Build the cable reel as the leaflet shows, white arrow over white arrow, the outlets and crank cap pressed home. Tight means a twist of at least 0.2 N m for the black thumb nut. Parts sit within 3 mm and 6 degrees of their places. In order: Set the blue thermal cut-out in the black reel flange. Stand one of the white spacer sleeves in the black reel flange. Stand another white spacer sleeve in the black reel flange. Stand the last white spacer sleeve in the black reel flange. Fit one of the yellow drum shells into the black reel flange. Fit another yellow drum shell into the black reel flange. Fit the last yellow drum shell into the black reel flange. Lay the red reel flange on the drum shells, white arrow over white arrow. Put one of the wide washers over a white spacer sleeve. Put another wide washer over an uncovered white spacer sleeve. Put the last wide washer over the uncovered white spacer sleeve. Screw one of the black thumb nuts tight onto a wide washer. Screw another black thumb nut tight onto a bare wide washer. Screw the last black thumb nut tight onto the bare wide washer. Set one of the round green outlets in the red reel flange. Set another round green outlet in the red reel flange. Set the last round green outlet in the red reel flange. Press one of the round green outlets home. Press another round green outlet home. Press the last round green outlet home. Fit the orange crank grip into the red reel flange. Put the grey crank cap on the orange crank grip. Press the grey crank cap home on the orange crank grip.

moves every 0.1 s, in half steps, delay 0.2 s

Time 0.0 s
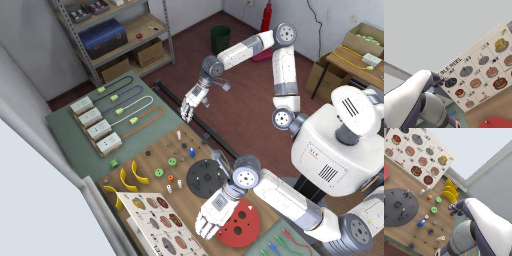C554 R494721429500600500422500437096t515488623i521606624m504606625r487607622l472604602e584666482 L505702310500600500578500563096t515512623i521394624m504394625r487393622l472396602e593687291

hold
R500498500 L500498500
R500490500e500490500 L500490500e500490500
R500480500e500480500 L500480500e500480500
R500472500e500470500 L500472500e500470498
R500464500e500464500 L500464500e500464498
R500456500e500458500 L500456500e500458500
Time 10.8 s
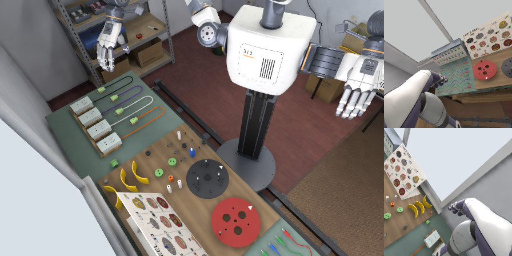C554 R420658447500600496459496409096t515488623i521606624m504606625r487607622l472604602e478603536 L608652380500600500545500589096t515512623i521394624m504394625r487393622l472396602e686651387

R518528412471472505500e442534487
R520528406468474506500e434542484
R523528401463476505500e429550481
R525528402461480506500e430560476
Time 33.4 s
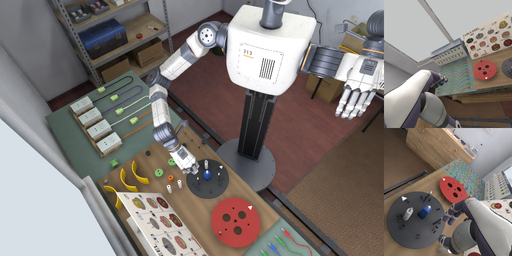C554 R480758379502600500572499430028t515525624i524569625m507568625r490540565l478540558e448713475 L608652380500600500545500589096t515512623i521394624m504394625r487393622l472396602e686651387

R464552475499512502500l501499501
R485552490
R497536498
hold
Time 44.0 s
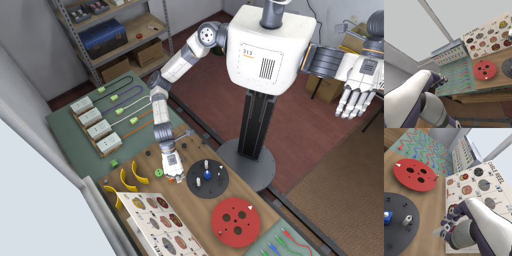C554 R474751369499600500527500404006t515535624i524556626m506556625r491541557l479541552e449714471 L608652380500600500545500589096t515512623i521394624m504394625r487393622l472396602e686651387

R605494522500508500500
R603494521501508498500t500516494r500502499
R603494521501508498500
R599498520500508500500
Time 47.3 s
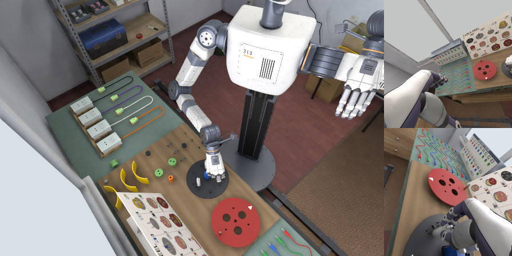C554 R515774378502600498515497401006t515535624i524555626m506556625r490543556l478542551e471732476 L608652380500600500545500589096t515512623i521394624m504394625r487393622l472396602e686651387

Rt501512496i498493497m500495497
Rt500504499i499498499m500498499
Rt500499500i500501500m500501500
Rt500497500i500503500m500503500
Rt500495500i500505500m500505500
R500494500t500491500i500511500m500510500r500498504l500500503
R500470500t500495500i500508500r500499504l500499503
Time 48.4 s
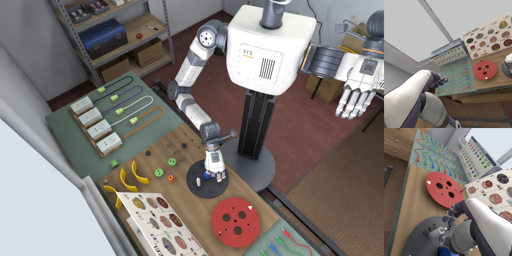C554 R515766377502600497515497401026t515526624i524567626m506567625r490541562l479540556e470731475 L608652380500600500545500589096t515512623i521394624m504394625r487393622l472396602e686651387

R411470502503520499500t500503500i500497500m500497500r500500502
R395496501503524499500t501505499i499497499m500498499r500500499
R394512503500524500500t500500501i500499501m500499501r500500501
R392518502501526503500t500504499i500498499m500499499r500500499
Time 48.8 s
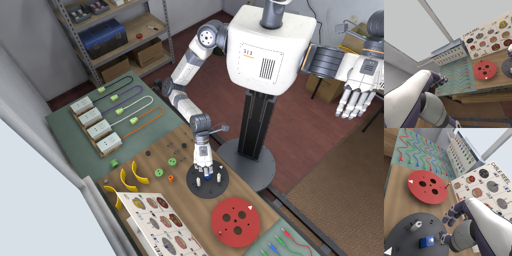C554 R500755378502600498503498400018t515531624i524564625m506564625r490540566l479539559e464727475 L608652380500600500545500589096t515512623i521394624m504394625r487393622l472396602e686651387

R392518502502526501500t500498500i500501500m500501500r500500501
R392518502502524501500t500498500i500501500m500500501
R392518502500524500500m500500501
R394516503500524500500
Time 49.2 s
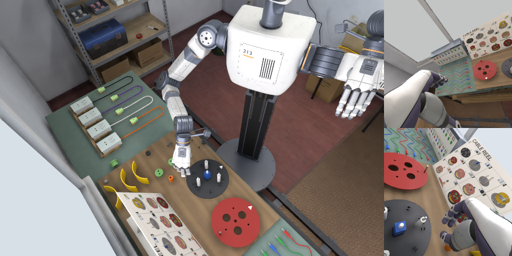C554 R477758378501600499485499401016t515532624i523562625m506563624r490540566l479539559e458723481 L608652380500600500545500589096t515512623i521394624m504394625r487393622l472396602e686651387

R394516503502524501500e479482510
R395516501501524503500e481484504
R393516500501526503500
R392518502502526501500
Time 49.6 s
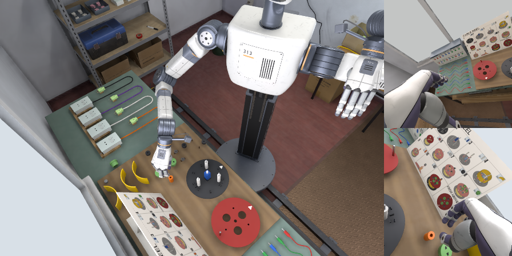C554 R454762379501600499468500405018t515531624i523563625m506563625r490540567l479539559e454719485 L608652380500600500545500589096t515512623i521394624m504394625r487393622l472396602e686651387

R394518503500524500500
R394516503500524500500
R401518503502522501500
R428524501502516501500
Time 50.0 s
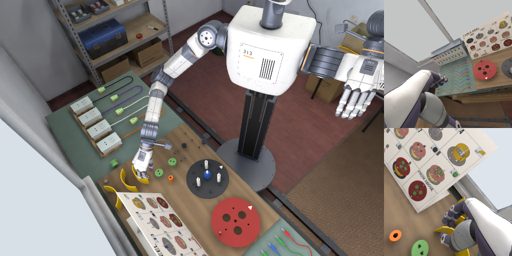C554 R431766379501600500451500413018t515531624i523563625m506563625r490540567l479539559e451717484 L608652380500600500545500589096t515512623i521394624m504394625r487393622l472396602e686651386

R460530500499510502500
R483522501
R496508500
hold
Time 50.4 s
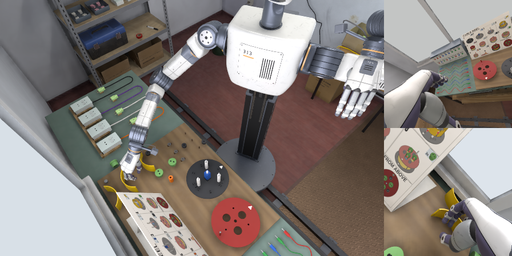C554 R418771380500600500442500418018t515531624i523563625m506563625r490540567l479539559e451717481 L608652380500600500545500589096t515512623i521394624m504394625r487393622l472396602e686651386

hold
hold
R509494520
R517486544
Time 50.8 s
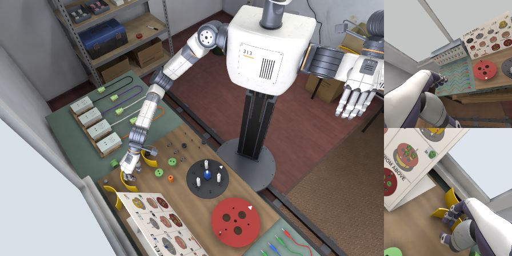C554 R417771380500600500442500419018t515531624i523563625m506563625r490540567l479539559e451717480 L608652380500600500545500589096t515512623i521394624m504394625r487393622l472396602e686651386

R523480567
R528476579
R531484582
R529494570501498498500
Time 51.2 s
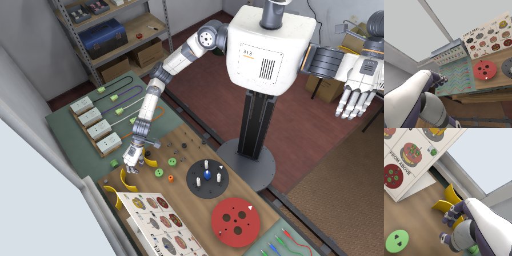C554 R421768390500600500442500419018t515531624i523563625m506563625r490540567l479539559e450715489 L608652380500600500545500589096t515512623i521394624m504394625r487393622l472396602e686651386

R519516545
R507532519
R502528504
R500512500
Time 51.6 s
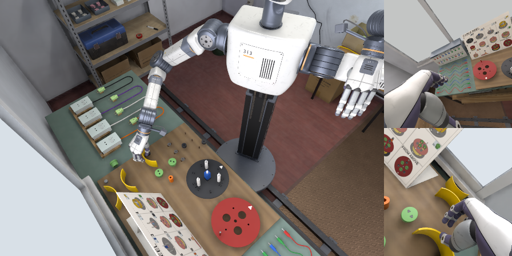C554 R426769402500600500443500418018t515531624i523563625m506563625r490540567l479539559e450710504 L608652380500600500545500589096t515512623i521394624m504394625r487393622l472396602e686651386

hold
hold
R500510500
R502520501t500504500i500495500m500495500
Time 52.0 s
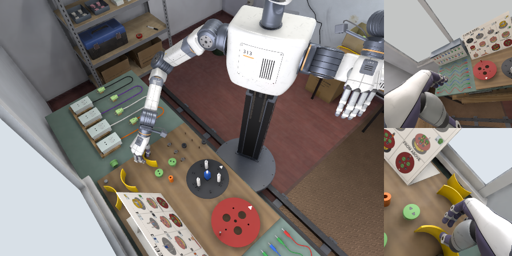C554 R426771402500600500443500418018t515531624i523563625m506563625r490540567l479539559e451712504 L608652380500600500545500589096t515512623i521394624m504394625r487393622l472396602e686651386

R502526501
R501524503i500495500m500495500e504504498
R501516503t500503500i500495500m500495500e501500498
Ri500495500m500495500
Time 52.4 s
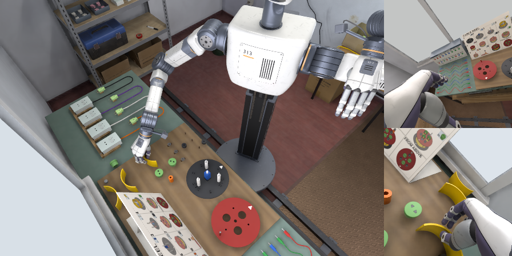C554 R426775403500600500443500418010t515534624i524559625m506559625r490540567l479539559e452713504 L608652380500600500545500589096t515512623i521394624m504394625r487393622l472396602e686651386

Rt500503501i500494500m500495500
Rt500503501i500495500m500495500
Rt500504500i500498500
Rt500505498i499497498m500498498r500500499
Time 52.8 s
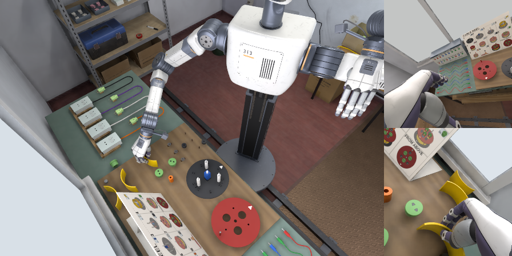C554 R427777403500600500443500418002t515536625i524553626m506553626r490540567l479539559e452713504 L608652380500600500545500589096t515512623i521394624m504394625r487393622l472396602e686651386

R500502500t501513495i498493497m500495496r500500497l500501498
R500496500t502520492i497490496m499491495l500500497
R501468498500502500500t502521491i497489496m499490495r500500497l501500497
R508438495500506500500r500500497l501500497
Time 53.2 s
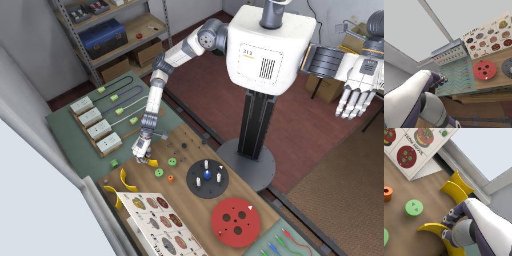C554 R427777403500600500443500418000t515538624i524552625m507552625r490540565l479539558e452713504 L608652380500600500545500589096t515512623i521394624m504394625r487393622l472396602e686651386

R531430489500516500500r500500497
R554440482502528501500i498489495r500500497l500500498
R570462476502536501500r500500497l500500498
R575478472500540500500
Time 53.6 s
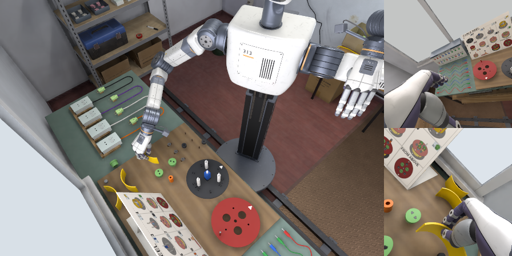C554 R431765402500600500436500423000t515539624i523552626m507552625r490540561l479539555e451712504 L608652380500600500545500589096t515512623i521394624m504394625r487393622l472396602e686651386

R575488472500540500500i497490496r500501498l500501498
R574488474500540500500
R574488474500538500500e550546430
R576488475500540500500r499501499l500501499e552540426
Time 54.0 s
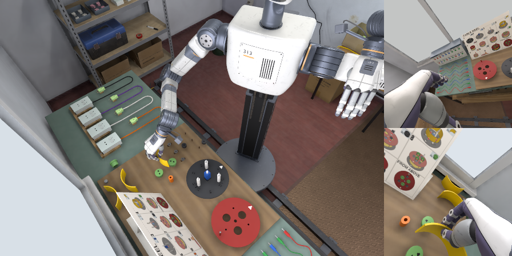C554 R446760396500600500417500444000t515539624i524552626m507552625r491540558l479540552e460724494 L608652380500600500545500589096t515512623i521394624m504394625r487393622l472396602e686651386

R573486475503540499500
R574488474503538499500
R574488474500538500500t503520492r500501499l500501499
R574488474500538500500
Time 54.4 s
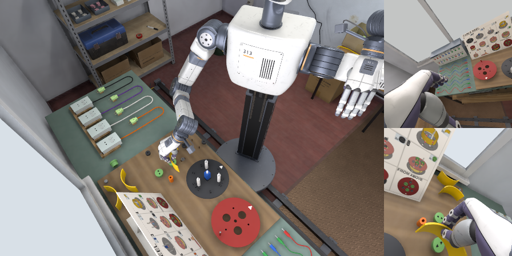C554 R462757391500600500404500471000t515539624i523552626m507552625r490541557l478541551e472733479 L608652380500600500545500589096t515512623i521394624m504394625r487393622l472396602e686651386

R571488474500538500500e628528430
R568490475500536500500e671526436
R557506484503528499500e631512458
R536518492502518501500e558500480
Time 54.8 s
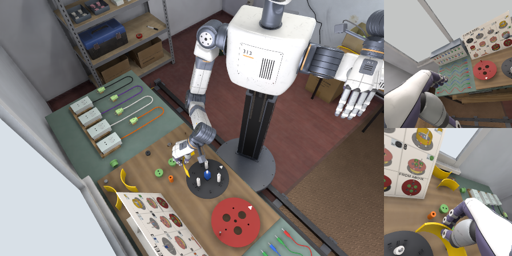C554 R477755385500600499400500499000t515539624i523552626m507552625r490542556l478542551e490738464 L608652380500600500545500589096t515512623i521394624m504394625r487393622l472396602e686651386

R512518496502510501500
hold
hold
hold
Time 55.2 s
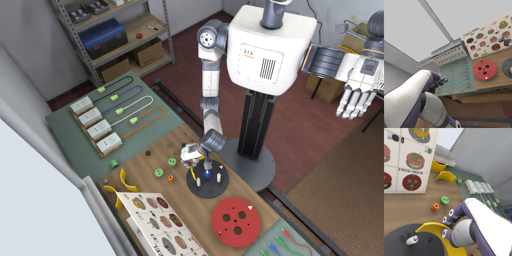C554 R484757383500600501401500511000t515539624i523552626m507552625r490542556l478542551e508739458 L608652380500600500545500589096t515512623i521394624m504394625r487393622l472396602e686651386

R503500502497500505500
R502504504496502510500e490504512
R500520504497502508500
R498536503
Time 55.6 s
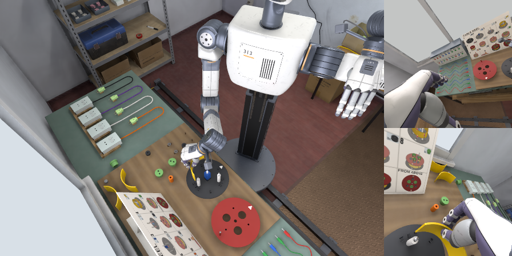C554 R484757383498600499401498511000t515539624i523552626m507552625r490542556l478542551e508740458 L608652380500600500545500589096t515512623i521394624m504394625r487393622l472396602e686651386

R501548503
R500550500
R501548498499500502500e499502513
R501540498e487500509
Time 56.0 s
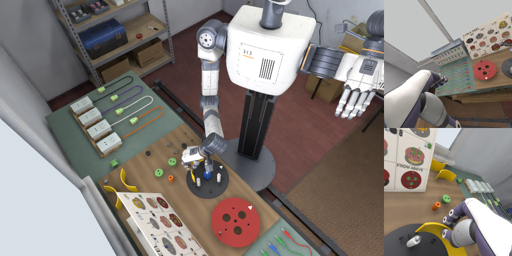C554 R483765384495600499401495512000t515539624i523552626m507552625r490542556l478542551e508740462 L608652380500600500545500589096t515512623i521394624m504394625r487393622l472396602e686651386

R500524500500500500500e487500506
hold
R500500500
hold
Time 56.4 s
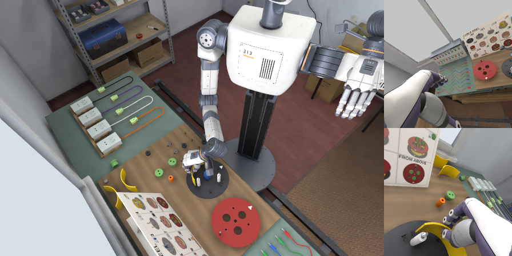C554 R483772384495600498401495512000t515539624i523552626m507552625r490542556l478542551e506741463 L608652380500600500545500589096t515512623i521394624m504394625r487393622l472396602e686651386

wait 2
R500502500500502500500
R502506501
R502508501
R500510500
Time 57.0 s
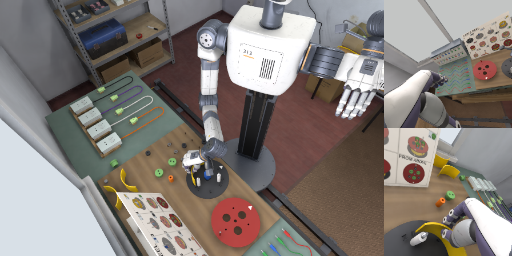C554 R483772384495600498401495512000t515539624i523552626m507552625r490542556l478542551e506741463 L608652380500600500545500589096t515512623i521394624m504394625r487393622l472396602e686651386

R500510500
R500510500
R500510500
hold
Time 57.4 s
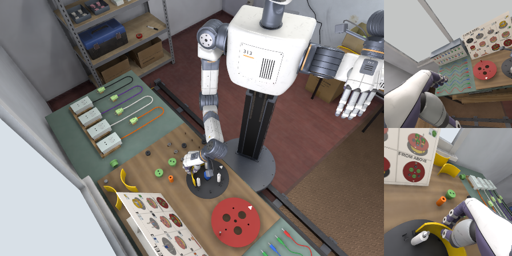C554 R484774384495600499401495513000t515539624i523552626m507552625r490542556l478542551e507741464 L608652380500600500545500589096t515512623i521394624m504394625r487393622l472396602e686651386

R500502500
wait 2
R500500500t501510497i499495498m499495498
Rt500499500i500499500m500499500
Rt500498500i500502500m500502500
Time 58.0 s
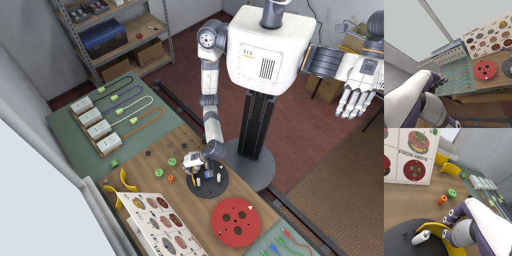C554 R484776384495600498401495513000t515539624i523552626m507552625r490542556l478542551e507741464 L608652380500600500545500589096t515512623i521394624m504394625r487393622l472396602e686651386

R501500498t500497500i500504500m500504500
Rt500493500i500512500m500510500r500499502l500499501
R500494500t500493500i500510500m500509500r500497503l501498505
R497468501t500497500i500506500r500499506l500499504
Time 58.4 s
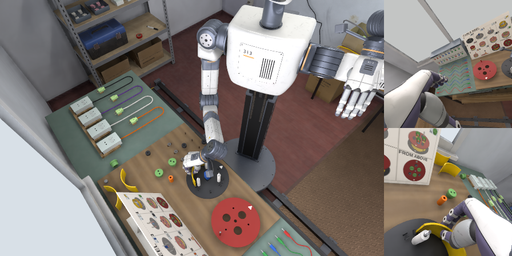C554 R484776384495600499401495513003t515536624i523554626m507554625r490542556l478542551e507741464 L608652380500600500545500589096t515512623i521394624m504394625r487393622l472396602e686651386

R487440499500496500500r500500504l501498504
R458430495501488498500m500501500r500499503l500499504
R427440491501480498500r500500502l501499504e437492495
R402466487501474498500r500500502l500500502e422488507
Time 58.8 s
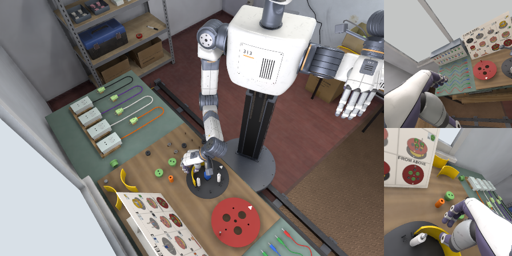C554 R483769384495600498401495512018t515530624i523563626m507563625r490540562l478540555e506741463 L608652380500600500545500589096t515512623i521394624m504394625r487393622l472396602e686651386

R391490485501470498500r500500502l500500502e421486516
R387502484501468498500r500500502
R385506486501466498500
R387506484499468497500
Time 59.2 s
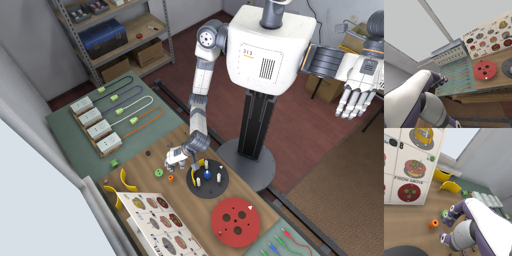C554 R464761381496600499400496494017t515531624i523563626m507563625r490540564l478539559e492738463 L608652380500600500545500589096t515512623i521394624m504394625r487393622l472396602e686651387

R388506485499468497500
R387506484500468500500
R387506487500468500500e430464510
R388506485501468498500
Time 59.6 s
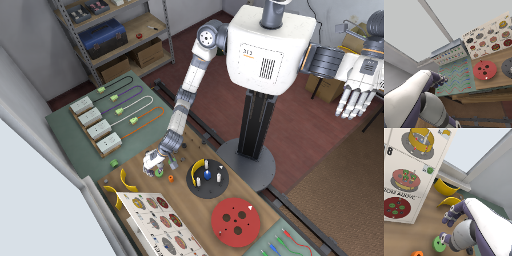C554 R440762378499600499405498470017t515531624i523563626m507563625r490540566l478539560e476734466 L608652380500600500545500589096t515512623i521394624m504394625r487393622l472396602e686651387

R385508486501468498500
R391512485500470500500
R399518487500472500500
R434534491500480500500
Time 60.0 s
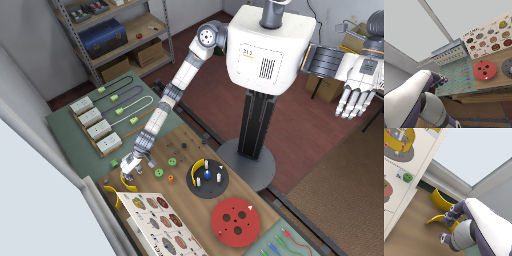C554 R416763375500600500414500449017t515531624i523563626m507563625r490540566l478539560e463725466 L608652380500600500545500589096t515512623i521394624m504394625r487393622l472396602e686651387

R470546495
R494536498
hold
hold
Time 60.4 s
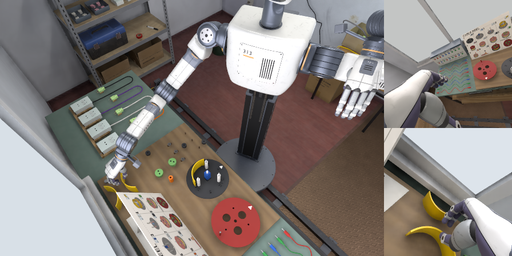C554 R401770373500600500422500437017t515531624i523563626m507563625r490540566l478539560e457720463 L608652380500600500545500589096t515512623i521394624m504394625r487393622l472396602e686651387

hold
R502510501
R502520504t500505500i500494500m500495500
R502526504
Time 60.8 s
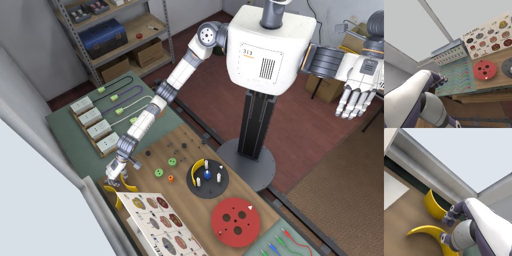C554 R401771373500600500422500437017t515531624i523563626m507563625r490540566l478539560e457720463 L608652380500600500545500589096t515512623i521394624m504394625r487393622l472396602e686651387

R502524501t500505500i500493499m500495500
R501516498t500504500i500493499m500495500
R501508498t500504500i500494500m500495500
Rt500504500i500495500m500495500
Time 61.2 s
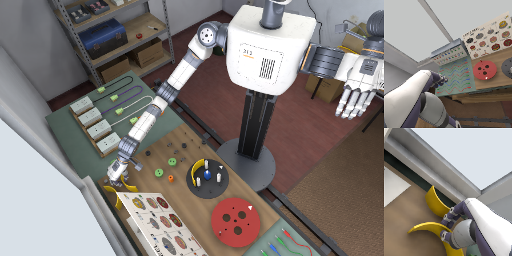C554 R402776373500600500422500437007t515535624i524557626m507558625r490540566l478539560e458721463 L608652380500600500545500589096t515512623i521394624m504394625r487393622l472396602e686651387

Rt500501500i500499500m500499500
Rt501508497i499496498m499497498r500501499l501500499
Rt502516493i498492496m499493496r500500497l501500497
Rt502521491i497489495m499491495
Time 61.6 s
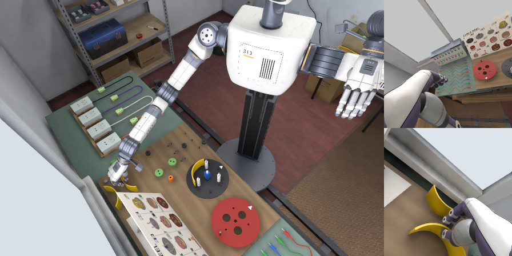C554 R402777373500600500422500437001t515538625i524553626m507554626r490540566l478539560e459721462 L608652380500600500545500589096t515512623i521394624m504394625r487393622l472396602e686651387

R500496500500498500500t502519492r500500497l501500497
R510472499500496500500t502519492m499491495r500500497l501500497
R527448498500492500500r500500497
R561446494500482500500r500500497l500500498
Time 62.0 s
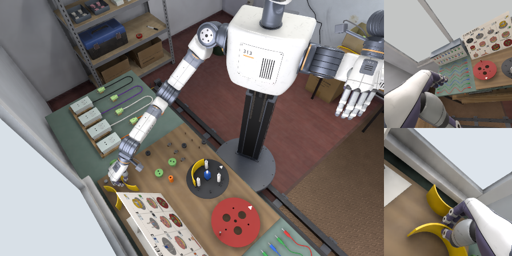C554 R402777373500600500423500437000t515540624i524552625m506553625r490540562l479539557e459721462 L608652380500600500545500589096t515512623i521394624m504394625r487393622l472396602e686651387

R591458492500474500500r500501497l500500498
R606464490500470500500
R606464490501470498500l500501498
R606466490501468498500e503504518
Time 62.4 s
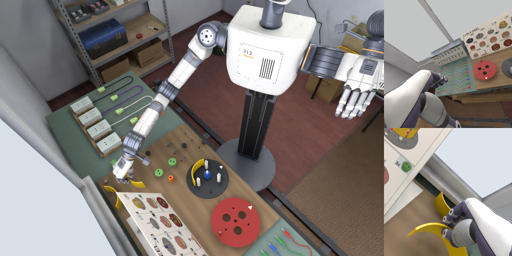C554 R414767372500600500431500428000t515540624i524552625m505553625r491540559l479539554e459723468 L608652380500600500545500589096t515512623i521394624m504394625r487393622l472396602e686651387

R606466490501468498500i497489495r499501499e501502513
R609466489501468498500e504504505
R607464488498468499500r500501499l500501499
R607464488498468499500
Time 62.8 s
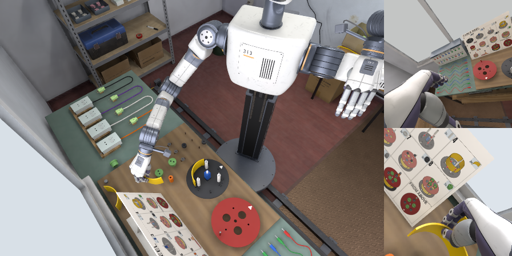C554 R436759370499600500449500414000t515540624i524552625m505553625r490541557l479540552e460724472 L608652380500600500545500589096t515512623i521394624m504394625r487393622l472396602e686651387

R606464490501470498500
R606464490501470498500r499502499l500501500
R606464490501470498500
R606464490500468500500
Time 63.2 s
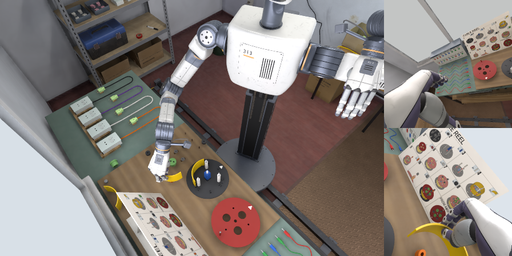C554 R459752368499600500469500405000t515540624i524552625m505553625r490542556l478541551e462726471 L608652380500600500545500589096t515512623i521394624m504394625r487393622l472396602e686651386

R606464490500468500500
R606466490501470498500
R605474489501470498500
R596496490500472500500
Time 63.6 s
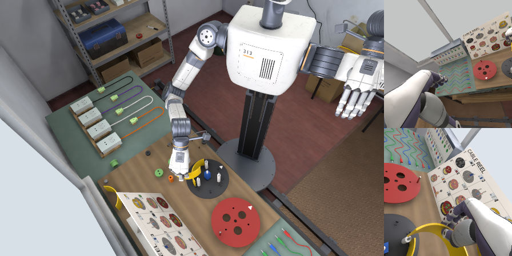C554 R482744366499600500492500400000t515540624i524552625m505553625r490543556l478542551e465727464 L608652380500600500545500589096t515512623i521394624m504394625r487393622l472396602e686651386

R578524493500476500500
R551548495499484497500
R525564497
R507566500500498500500
